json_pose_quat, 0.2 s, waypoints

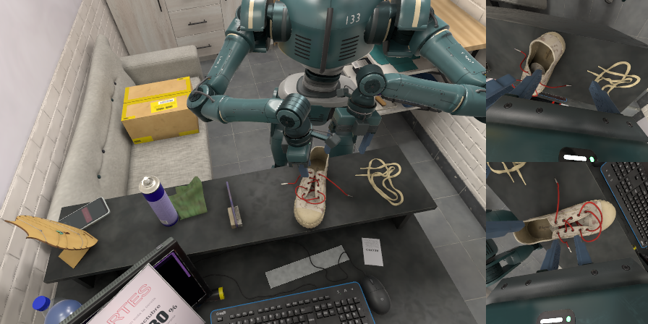R 446 -21 114, -1 19 -98, 100 -6 -2, 28. L 360 84 108, 23 -12 -97, -26 95 -18, 92. Base. Camera 951 -30 785, -59 -19 -79, -20 98 -9
{"right": {"position": [0.446, -0.021, 0.114], "rotation": [0.073, -0.727, -0.680, -0.064], "gripper": 0.028}, "left": {"position": [0.360, 0.084, 0.108], "rotation": [0.105, -0.138, 0.982, -0.077], "gripper": 0.092}, "base": [0.000, 0.000, 0.000]}

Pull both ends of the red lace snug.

{"right": {"position": [0.454, 0.003, 0.126], "rotation": [0.021, -0.749, -0.662, -0.022]}, "left": {"position": [0.357, 0.052, 0.108], "rotation": [0.177, -0.020, 0.983, -0.038]}}
